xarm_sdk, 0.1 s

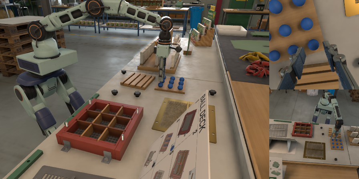R 657 257 82, 0 0 -100, 22 -97 0, 43. Base. Camera 1030 -649 500, -46 76 -46, 85 52 0
arm.set_servo_cartesian([657.4, 256.9, 82.0, -180.0, 0.2, 12.9])
arm.set_gripper_position(263)
base.move(0.0, 0.0, 0.0)

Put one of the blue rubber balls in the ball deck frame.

arm.set_servo_cartesian([655.4, 257.2, 76.0, -179.9, 0.2, 13.0])
